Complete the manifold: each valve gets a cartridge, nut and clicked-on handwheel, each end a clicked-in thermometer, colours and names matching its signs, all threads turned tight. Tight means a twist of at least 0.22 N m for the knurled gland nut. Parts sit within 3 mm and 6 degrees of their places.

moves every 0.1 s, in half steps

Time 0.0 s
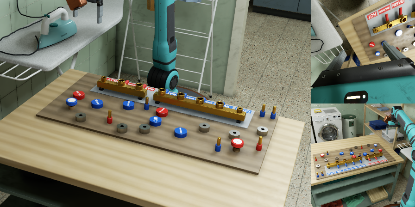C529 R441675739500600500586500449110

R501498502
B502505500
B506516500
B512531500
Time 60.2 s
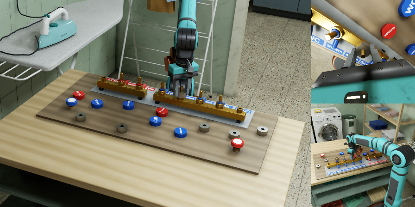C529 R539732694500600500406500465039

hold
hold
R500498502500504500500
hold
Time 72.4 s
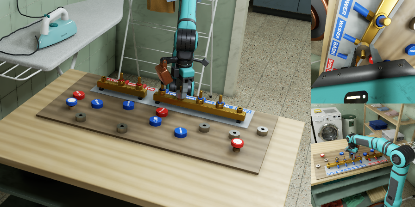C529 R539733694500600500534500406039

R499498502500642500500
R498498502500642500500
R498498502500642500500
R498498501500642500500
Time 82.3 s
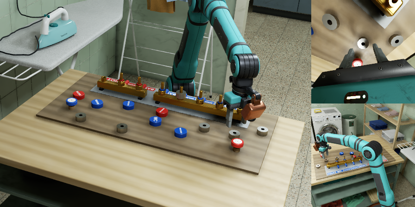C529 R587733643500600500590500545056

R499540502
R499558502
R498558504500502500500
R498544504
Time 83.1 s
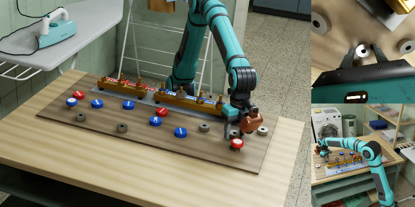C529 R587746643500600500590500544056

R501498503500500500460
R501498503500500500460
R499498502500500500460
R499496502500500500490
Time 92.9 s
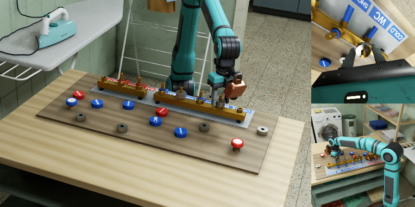C529 R576732679500600500585500553049

R499496502498364499500
R500498503499364499500
R500498503500364500500
R499498503500364500500
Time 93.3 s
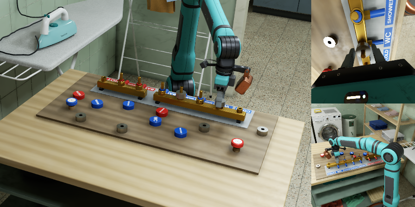C529 R576732679500600500530500595049

R498498502500364500500
R500496502500364500500
R500496502500364500500
R499498502500388500500
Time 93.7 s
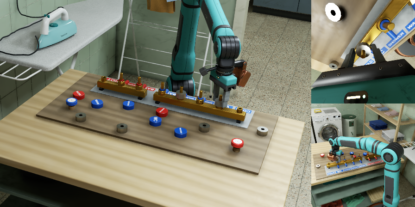C529 R576732679500600500444500583049

R499498502500430500500
hold
hold
R500496503500500500460
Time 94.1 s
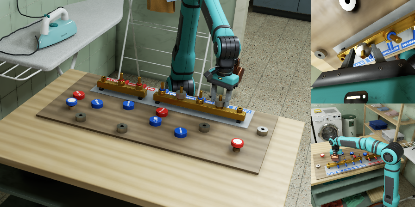C529 R576732679500600500421500562049

R500498503500500500460
R500498503500500500460
R500498503500500500490
R500498503500524500490
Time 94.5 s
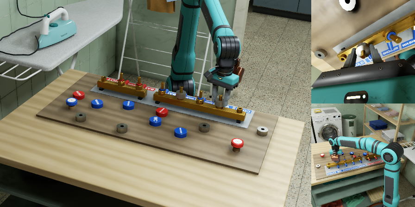C529 R576732679500600500421500562039

R500498503500568500490
R500498503500606500500
R500498503500628500500
R501498503500634500500
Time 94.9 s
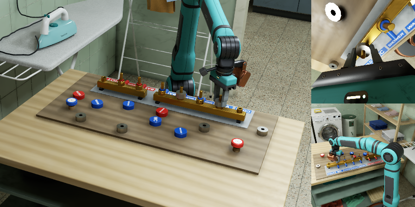C529 R576732679500600500461500592039

R501498503500636500500
R500498502500636500500
R500498502500636500500
R500498502500636500500
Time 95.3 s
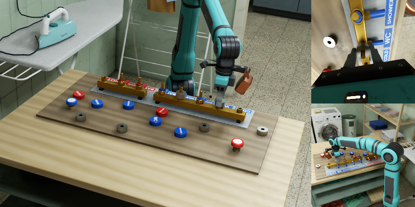C529 R576732679500600500539500592039

R500498500500638500500
R500498500500638500500
R500498500500636500500
R500498500500636500500
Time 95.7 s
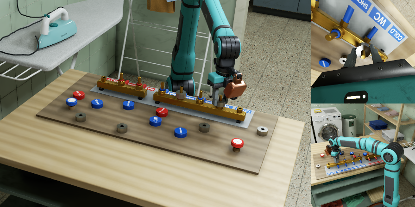C529 R576732679500600500589500545039

R500498500500636500500
R500498500500636500500
R498498500500636500500
R498498500500636500500
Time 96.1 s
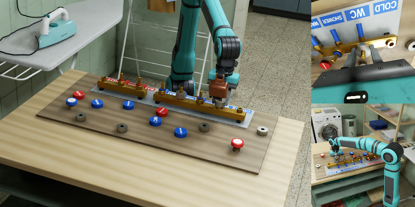C529 R576732679500600500591500458039

R497498499499638498500
R497498500499638498500
R497498500500636500500
R497498501498636499500
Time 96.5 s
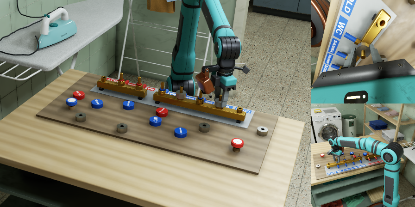C529 R576732679500600500532500405039

R497498501498636499500
R496498501500636500500
R496498502500636500500
R496498501498638501500
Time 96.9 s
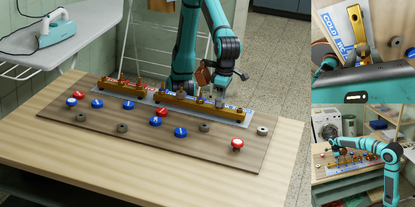C529 R576732679500600500463500407039

R496498502498638501500
R497498503500612500500
R497498503500570500500
hold
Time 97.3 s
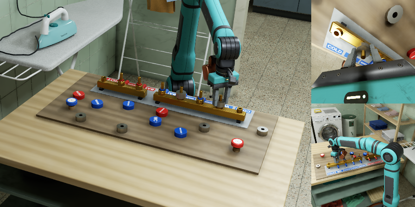C529 R576732679500600500409500460039

hold
hold
hold
R497498503499498502510
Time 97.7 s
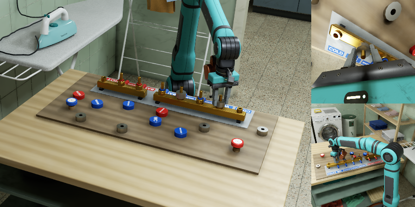C529 R576732679500600500407500463039

hold
hold
R499496502500500500500
R501496503500476500500
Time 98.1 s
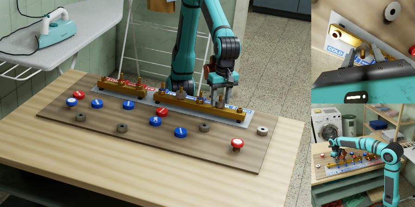C529 R576732679500600500407500463049

R499496502500430500500
R499498502500388500500
R498498503500366500500
R500498503500360500500
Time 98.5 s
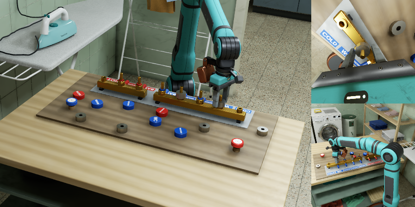C529 R576732679500600500438500421049

R500496503500360500500
R499496503500358500500
R499496502500358500500
R500498504500358500500
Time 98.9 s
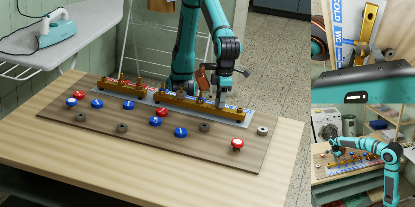C529 R576732679500600500517500401049

R500498502498358500500
R499498502498358499500
R499496502498358499500
R500496503500358500500
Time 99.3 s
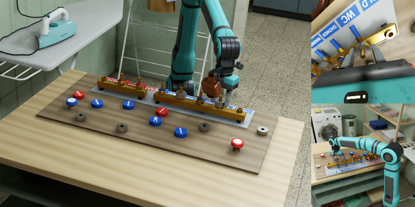C529 R576732679500600500578500438049

R499496503500358500500
R499498503500358500500
R498498502500358500500
R500498502500358500500
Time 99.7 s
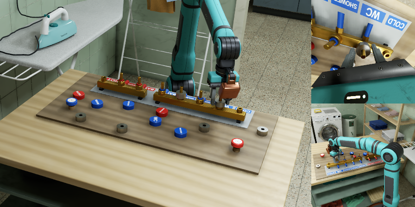C529 R576732679500600500596500527049

R499496502500360500500
R501496503500360500500
R499496504500358500500
R500498503500382500500
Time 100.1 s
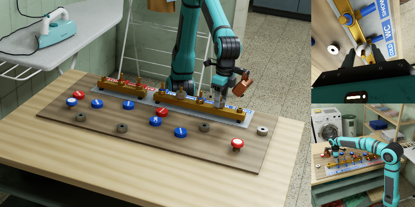C529 R576732679500600500545500589049

R499498503500428500500
hold
hold
R498496502500498498460
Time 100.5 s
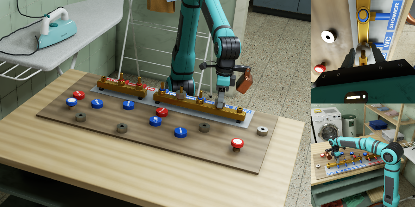C529 R576732679500600500514500599049

R498496502500500498460
R498498502500500500460
hold
R498498502500526500500
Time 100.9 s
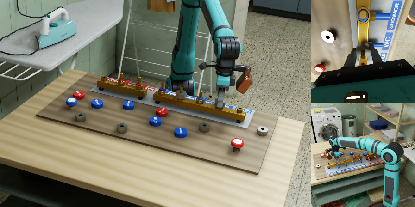C529 R576732679500600500514500599039

R498498502500570500500
R498498502500612500500
R499498502500634500500
R498498501500642500500
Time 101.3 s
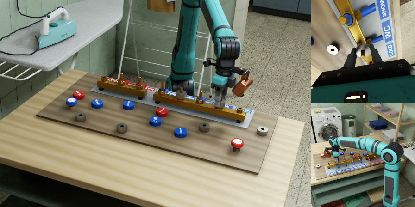C529 R576732679500600500561500579039

R498498501500642500500
R499498502500644500500
R499498502500644500500
R499498502500644500500
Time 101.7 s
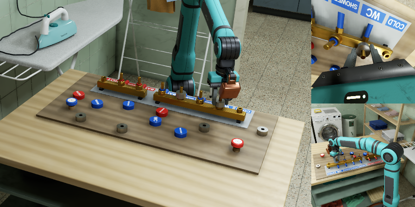C529 R576733679500600500600500508039

R498498502500644500500
R498498500500642500500
R498498501500642500500
R498498501500644500500
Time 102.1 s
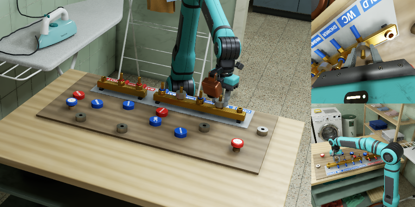C529 R576733679500600500579500439039

R499498501500644500500
R499498502500644500500
R497498501500644500500
R498498502500644500500
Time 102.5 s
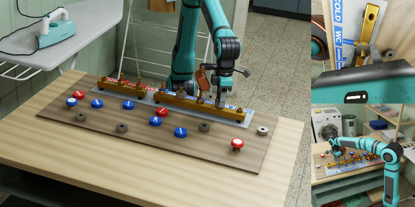C529 R576733679500600500508500400039

R498498502500644500500
R499498502500642500500
R498498501500642500500
R498498501500618500500
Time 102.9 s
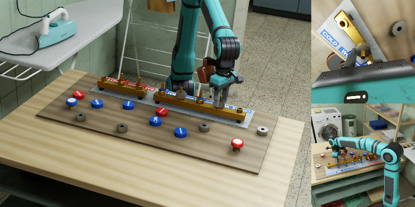C529 R576733679500600500424500435039

R499498502500574500500
hold
R497498501500510500500
hold
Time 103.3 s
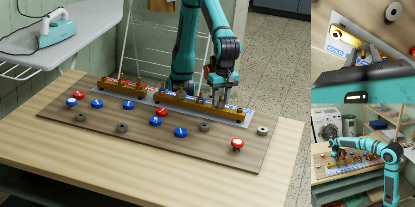C529 R576733679500600500407500462039

hold
R499498502500500500510
hold
hold
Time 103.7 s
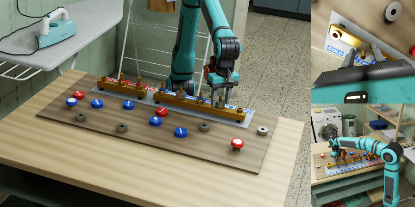C529 R576733679500600500407500463049

R499496504
R499496504500494500500
R499496504500454500500
R499496502500410500500
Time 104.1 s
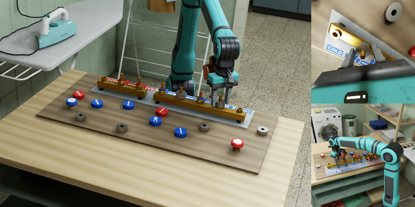C529 R576733679500600500410500457049

R499496502500376500500
R499498502498362499500
R500498503497358500500
R499498503498358501500
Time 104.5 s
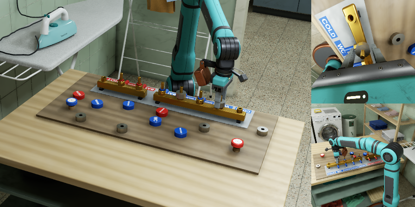C529 R576733679501600500465500406049

R499496503498358501500
R500496502500358500500
R500496502500358500500
R499498504500358500500
